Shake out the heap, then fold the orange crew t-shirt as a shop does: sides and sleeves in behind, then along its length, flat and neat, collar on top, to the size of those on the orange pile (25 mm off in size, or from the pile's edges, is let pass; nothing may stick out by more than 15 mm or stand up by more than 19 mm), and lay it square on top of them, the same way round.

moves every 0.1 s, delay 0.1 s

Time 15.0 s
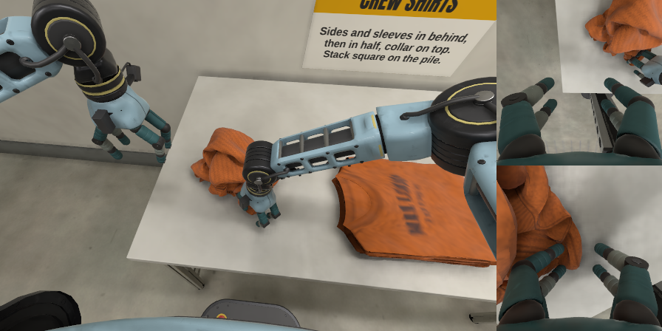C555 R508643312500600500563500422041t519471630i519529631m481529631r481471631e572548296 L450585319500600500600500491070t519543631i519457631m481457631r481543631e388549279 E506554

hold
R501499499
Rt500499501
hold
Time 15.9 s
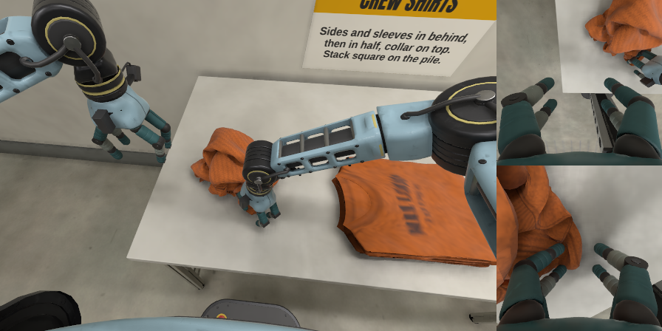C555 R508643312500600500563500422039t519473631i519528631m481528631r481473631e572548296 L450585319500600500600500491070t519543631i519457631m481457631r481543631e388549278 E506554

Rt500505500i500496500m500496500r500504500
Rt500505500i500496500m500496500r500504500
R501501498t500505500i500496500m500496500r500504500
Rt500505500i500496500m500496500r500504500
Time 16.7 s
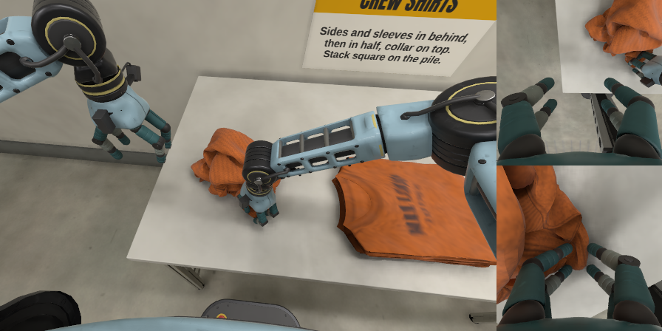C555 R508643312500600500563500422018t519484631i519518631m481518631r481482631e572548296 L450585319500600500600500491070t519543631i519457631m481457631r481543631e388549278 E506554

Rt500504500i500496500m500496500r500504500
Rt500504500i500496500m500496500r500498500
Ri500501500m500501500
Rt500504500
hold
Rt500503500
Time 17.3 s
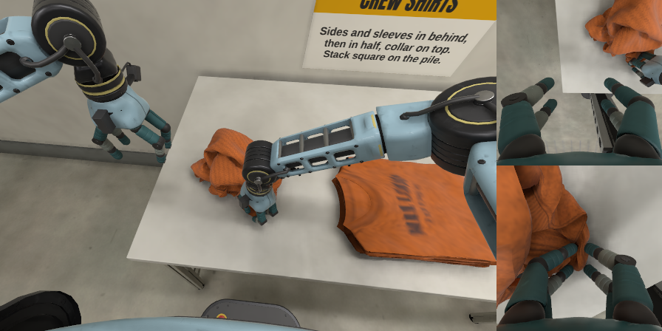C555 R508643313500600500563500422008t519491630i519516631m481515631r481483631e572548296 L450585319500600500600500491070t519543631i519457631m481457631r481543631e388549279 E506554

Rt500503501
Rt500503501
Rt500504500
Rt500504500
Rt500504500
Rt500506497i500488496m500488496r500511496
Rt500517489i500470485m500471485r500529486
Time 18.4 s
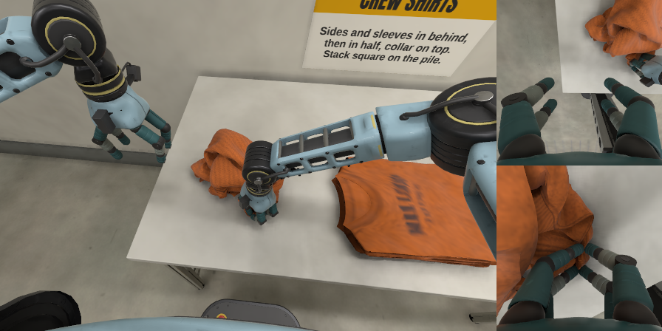C555 R508643312500600500563500422000t519499629i519514630m481507628r481492628e572548296 L450584319500600500600500491070t519543631i519457631m481457631r481543631e388549279 E506554

hold
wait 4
R501492500
R501482501
R501468502501499501500
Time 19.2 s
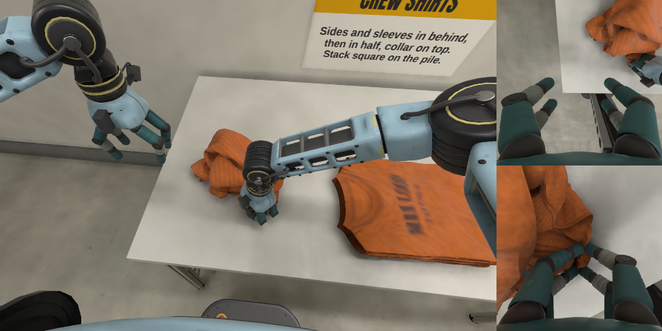C555 R508642312500600500563500422000t519499629i519514630m481507628r481492628e572548296 L450585319500600500600500491070t519543631i519457631m481457631r481543631e388549278 E506554

R502458503
R502452504503497501500
R503449505505496501500
R502449505507494502500
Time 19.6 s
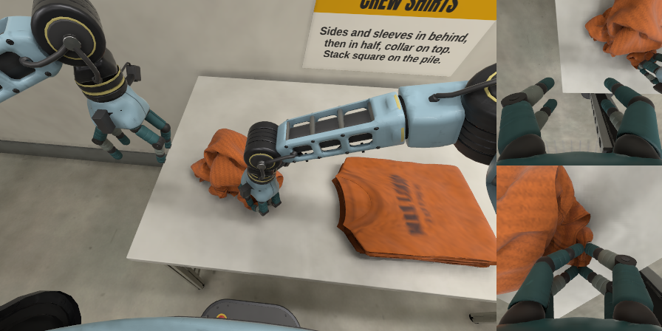C555 R509629314499600502565502424000t519499629i519514630m481507628r481492628e575541295 L450584319500600500600500491070t519543631i519457631m481457631r481543631e388549278 E506554

R502449505507494502500
R503449506507494502500
R503449506507494502500
R503449507508494502500e512474488
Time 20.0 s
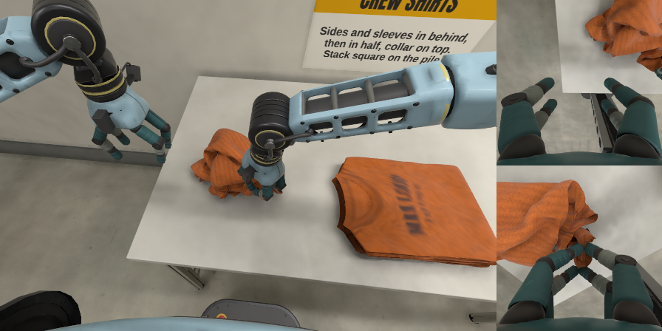C555 R509612316496599510569510429000t519499629i519514630m481507628r481492628e580532292 L450585319500600500600500491070t519543631i519457631m481457631r481543631e388549278 E506554

R503449507508494502500
R503449508507494502500
R503449508507494502500
R504449509507494502500
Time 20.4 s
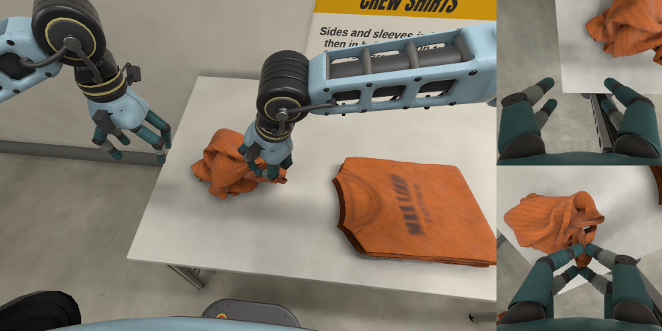C555 R510595319492598518574518435000t519499629i519514630m481507628r481492628e585524288 L450585319500600500600500491070t519543631i519457631m481457631r481543631e388549278 E506554

R504449509508494502500r500533475
R504449510508494502500
R504451510507494502500
R503458509506495502500
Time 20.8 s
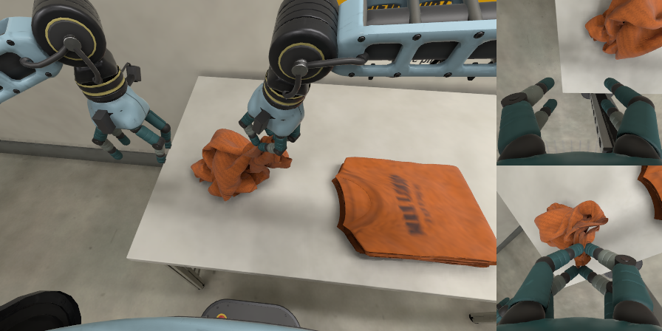C555 R511578323488596526578525442000t519499629i519514630m481507628r481492628e589519284 L450585319500600500600500491070t519543631i519457631m481457631r481543631e388549278 E506554

R503467507505496502500
R502480504
hold
R501496500501500500500
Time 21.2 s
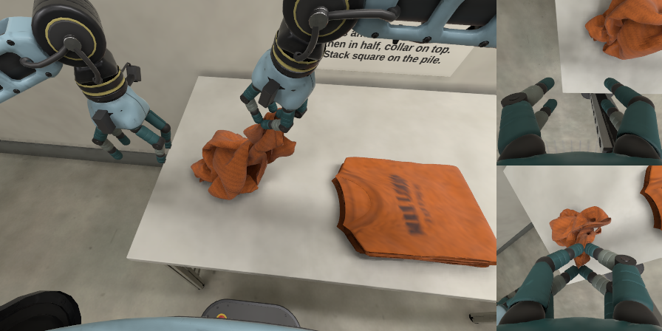C555 R511568325485594530579530447000t519499629i519514630m481506628r481492628e591516281 L450585319500600500600500491070t519543631i519457631m481457631r481543631e388549278 E506554

hold
hold
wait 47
R501499498e499497499 L501498499
R501495498e499494499 L501495499
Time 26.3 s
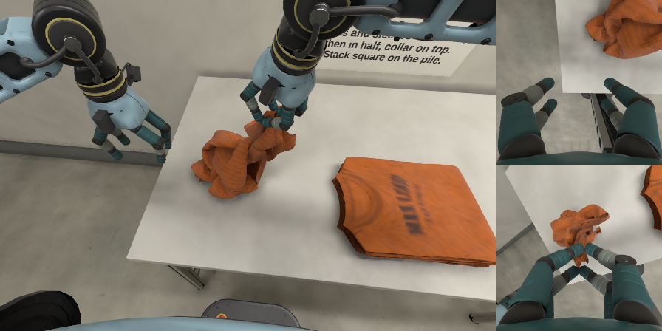C555 R511567326485594531579530447000t519499629i519514630m481507628r481492627e591516281 L450585319500600500600500491070t519543631i519457631m481457631r481543631e388549278 E506554

R501490498e499489499 L501490499e501491501
R501484498e499484500 L501484498e500485501
R501478499e499478500 L501478498e500479501
R501472499e499475500 L501472498e501475501
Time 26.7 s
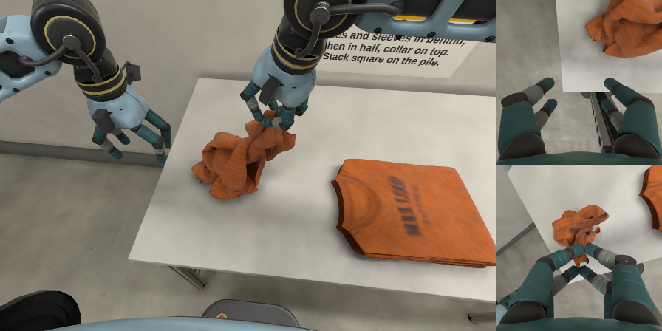C555 R511567325485594531579530447000t519499629i519514630m481507628r481492627e591516280 L450584319500600500600500491070t519543631i519457631m481457631r481543631e388549278 E506554

R501468499e499473500 L500468499e501473502
R501468498e499473500 L500468499e501473502
R501470498e499473501 L501471499e501473501
R501471499e499473501 L501471499e501472501
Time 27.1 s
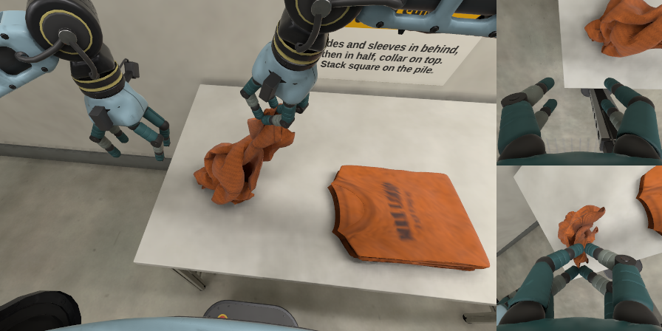C555 R511566325485594531579530447000t519499629i519514630m481507628r481492627e591516280 L450583319500600500600500491070t519543631i519457631m481457631r481543631e388549279 E506554

R501471499e499473501 L501471499e501472501
R501472499e499473501 L501472499e501473501
R501472498e499473501 L501472499e501473501
R501472498e499472501 L501472498e501473501
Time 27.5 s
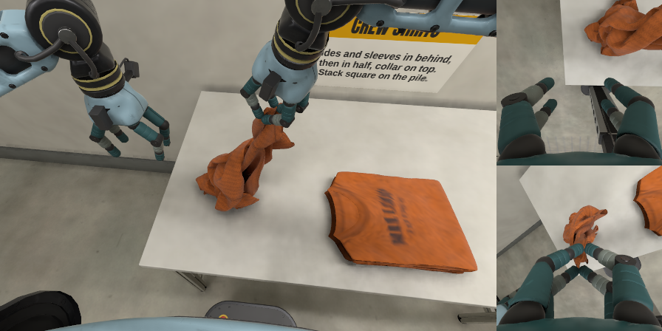C555 R511566325485594531579530447000t519499629i519514630m481507628r481492627e591516280 L450583319500600500600500491070t519543631i519457631m481457631r481543631e388549279 E506554

R501471498e499472500 L501471498e501471501
R501472499e499473500 L501472498e501473501
R501473499e499475501 L501473499e501474501
R501473499e499475501 L501473499e501474501
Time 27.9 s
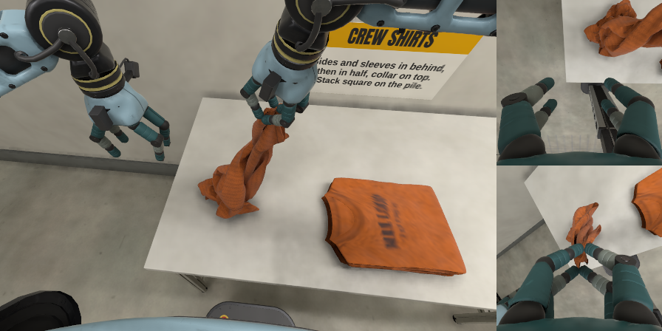C555 R511566325485594531579530447000t519499629i519514630m481507628r481493627e591515280 L450583319500600500600500491070t519543631i519457631m481457631r481543631e388549279 E506554

R501474499e500475501 L501474499e501474501
R501473498e500474501 L501473499e501474501
R501472498e499473501 L501472498e501473501
R501472498e499473501 L501472498e501473501
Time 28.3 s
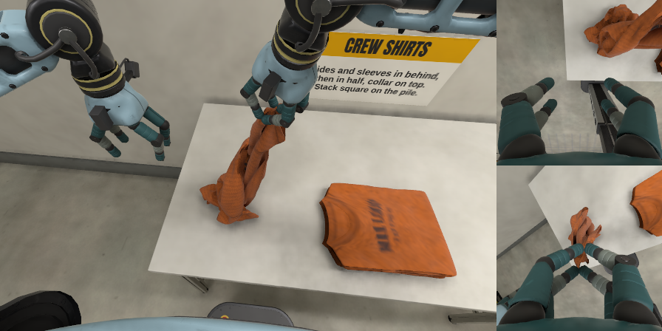C555 R511566325485594531579530447000t519499629i519514630m481507628r481493627e591516280 L450583319500600500600500491070t519543631i519457631m481457631r481543631e388549279 E506554

R501472498e499473501 L501472498e500473501
R501472498e499473501 L501472499e501473501
R501471498e499472501 L501472499e501472501
R501472499e499472501 L501472499e500472501
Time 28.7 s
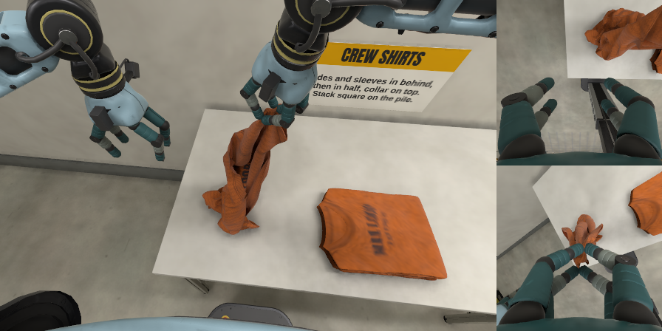C555 R511566325485594531579530447000t519499629i519514630m481507628r481493627e591516280 L450583319500600500600500491070t519543631i519457631m481457631r481543631e388550279 E506554

R501475499e500473501 L501475498e500472500
R501480498e500476501 L500479498e500476499
R501485498e500483501 L500485498e500483500
Le500491501
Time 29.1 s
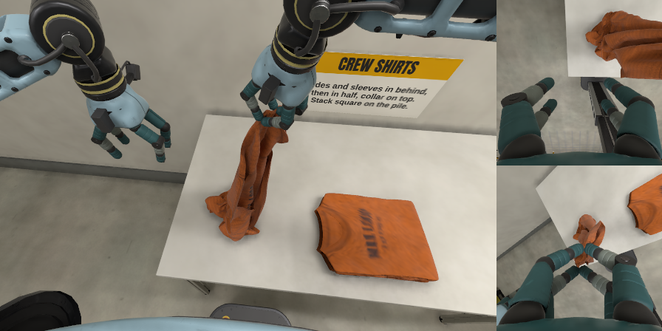C555 R511567325485594531579530447000t519499629i519514630m481507628r481493627e591516280 L450584319500600500600500491070t519543631i519457631m481457631r481543631e388549278 E506554

hold
hold
hold
hold
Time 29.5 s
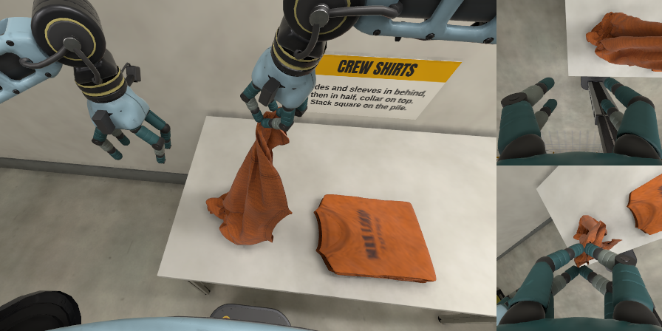C555 R511568325485594531579530447000t519499629i519514630m481507628r481493627e591515280 L450585319500600500600500491070t519543631i519457631m481457631r481543631e388549278 E506554

hold
hold
hold
R501491500503500501500
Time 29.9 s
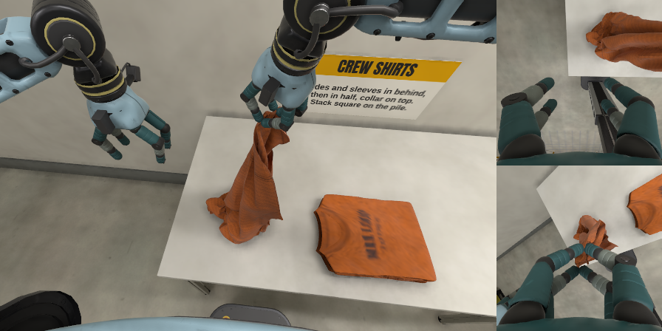C555 R511567325485594531579530447000t519499629i519514630m481507628r481493627e591515280 L450585319500600500600500491070t519543631i519457631m481457631r481543631e388549278 E506554

R501481502506500503500
R500468505510500505500
R500458507514500506500
R500452508516500507500
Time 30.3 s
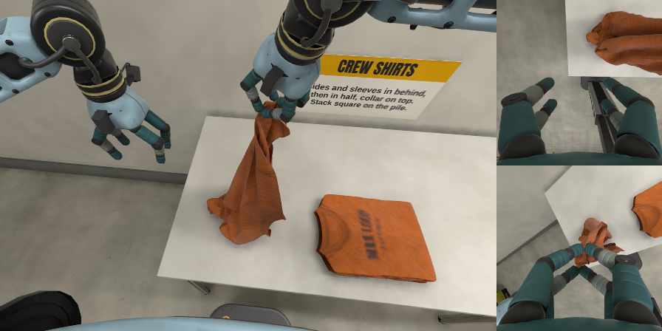C555 R511561327482591537578536449000t519499629i519514630m481507628r481493627e592514279 L450585318500600500600500491070t519543631i519457631m481457631r481543631e388549278 E506554

R500449508517500507500
R499448509517500508500
R499448509518500508500
R499449509518500508500e505490487
